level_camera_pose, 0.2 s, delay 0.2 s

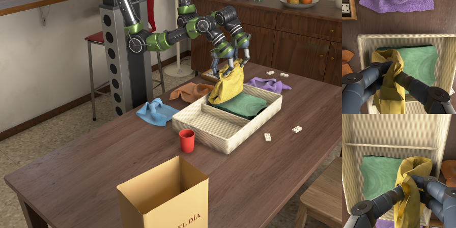R 211 671 1450, 9 99 -9, -83 12 54, 2, tips 0 5 141, 12 23 145, -12 25 145. L 302 671 1562, 10 99 -7, 68 -12 -72, 0, tips 0 0 142, 12 -14 147, -12 -20 144. Base. Camera 864, -2 51 86, 100 4 0
R553668613509599491417512554002t500500500i500500500m500500500 L576668641510599493568488428000t500500500i500500500m500500500 B500500500

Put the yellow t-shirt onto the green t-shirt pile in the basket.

R559673607512599488417516554000t500519486i500479493m500481494 L582673635513599491568484428000t500476484i500528486m500513496
